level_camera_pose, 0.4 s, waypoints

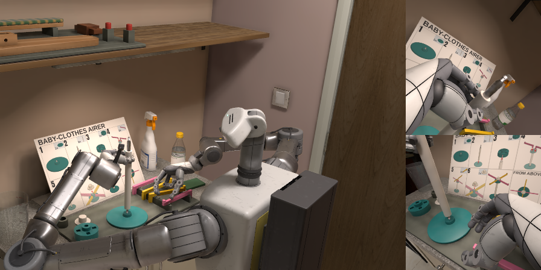R -79 827 1525, -30 76 -57, -88 0 47, 44, tips 14 21 134, 26 81 135, 6 81 135, -11 43 71. L -212 666 1463, 56 29 78, 81 0 -58, 17, tips 16 -33 134, 26 -65 136, 6 -66 135, -11 -47 60. Base. Camera 922, 3 36 93, 100 -8 0
R480707631470576443412500547044t500500500i500500500m500500500r500500500 L447667616556529578581500442017t500500500i500500500m500500500r500500500 B500500500

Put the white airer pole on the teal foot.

Rt500499500 L447668616556528578581500442002t501477492i498512496m500510496
